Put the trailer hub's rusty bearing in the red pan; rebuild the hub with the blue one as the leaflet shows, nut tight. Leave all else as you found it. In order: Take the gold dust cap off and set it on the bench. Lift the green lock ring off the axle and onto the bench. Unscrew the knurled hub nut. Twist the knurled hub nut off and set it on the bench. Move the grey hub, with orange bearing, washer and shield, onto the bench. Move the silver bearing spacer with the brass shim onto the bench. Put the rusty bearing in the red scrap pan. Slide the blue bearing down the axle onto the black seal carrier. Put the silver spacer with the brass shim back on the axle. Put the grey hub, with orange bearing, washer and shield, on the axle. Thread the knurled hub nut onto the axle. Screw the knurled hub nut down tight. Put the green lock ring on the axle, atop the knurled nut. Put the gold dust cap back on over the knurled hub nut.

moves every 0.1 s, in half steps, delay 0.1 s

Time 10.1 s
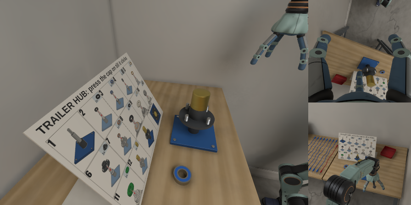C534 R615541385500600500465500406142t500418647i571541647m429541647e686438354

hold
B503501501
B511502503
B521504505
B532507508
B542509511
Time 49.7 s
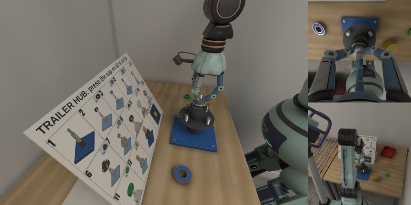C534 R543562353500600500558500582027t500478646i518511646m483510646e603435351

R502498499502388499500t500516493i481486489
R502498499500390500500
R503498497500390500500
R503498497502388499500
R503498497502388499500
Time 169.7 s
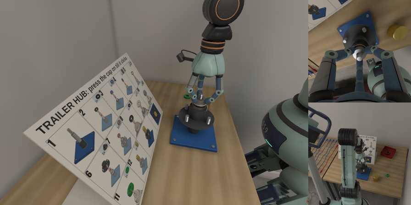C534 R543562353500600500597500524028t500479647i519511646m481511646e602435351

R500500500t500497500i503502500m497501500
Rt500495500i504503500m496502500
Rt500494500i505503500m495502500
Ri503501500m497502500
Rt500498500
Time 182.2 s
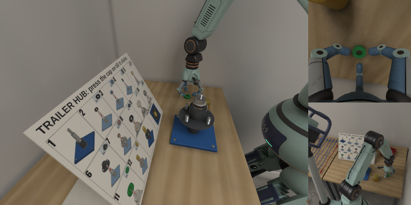C534 R549600418500600500410500543047t500468632i527515632m473515632e579461389

R500518500
R500510500
hold
hold
Rt500504500i496498500m504498500
hold
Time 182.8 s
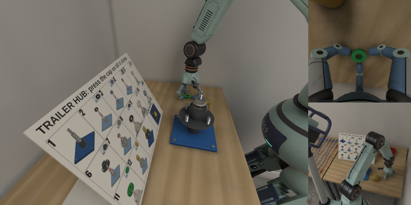C534 R549603418500600500410500543047t500468632i527516633m473515633e578463390

Ri496498500m504498500
Rt500506500i496498500m504498500
Ri496498500m504498500
Ri496497500m504497500
Rt500498500i500499500m500499500
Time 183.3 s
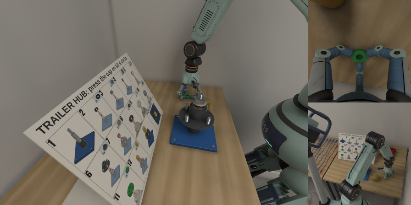C534 R549603418500600500410500543034t500475633i522513633m478513633e578463390

Rt500502498i495497497m505497497
Rt500506496i490494494m510495494
Rt500509495i487493492m512493492
Ri489494493m511494493
hold
hold
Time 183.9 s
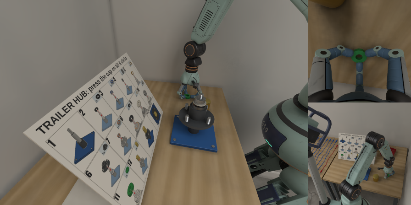C534 R549603418500600500410500543031t500476631i520511632m480511632e578463390

R500496500
R500492500
R500486500
R500480500
R500466500500498500500
R500448497500494500500
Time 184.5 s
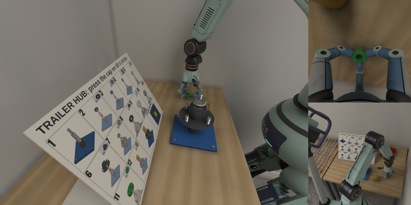C534 R549599418500600500410500543031t500476631i520512632m480512632e580459388

R498428483500488500500
R498416464500482500500
R496414447500476500500
R494418433500476500500
R491426420499476498500
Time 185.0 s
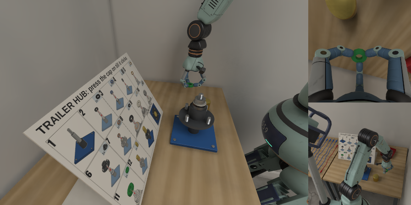C534 R548578409499600500404499528031t500476631i520512632m480512632e591445374

R490434413499476498500
R490442410499478498500
R490446407499478498500
R491452402499476498500i489493493m511493493
R489456400500476500500
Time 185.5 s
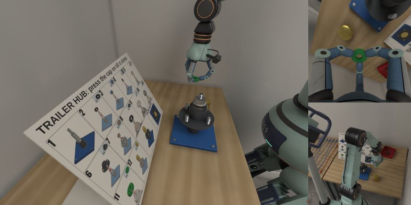C534 R546563388500600501400500509031t500476631i520512632m480512632e601437361

R490460397497476500500
R488468399497478500500
R489480406497480500500
R491492420497482500500
R492508446497486500500
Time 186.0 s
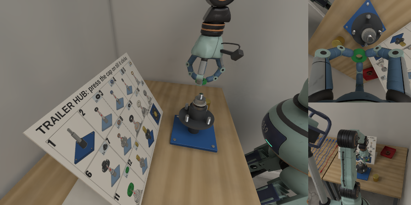C534 R544553359500600501401500486031t500476632i520511632m480511632e609433351

R496518469499490498500
R498516486
hold
R500500500498500501500
hold
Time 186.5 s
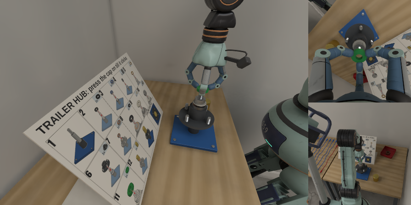C534 R543556353500600501402500480031t500476632i520511632m480511632e607434351

R500502500i490493493m510492493
R500512500
R500520500
R497524500
R499524498
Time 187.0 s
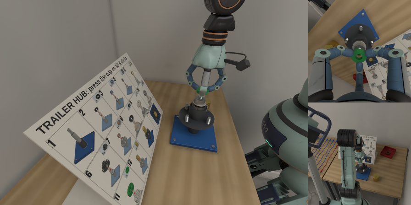C534 R543558353500600500402500480031t500475632i520511632m480511632e605434351

R500522500
R500518500
R500510500
hold
hold
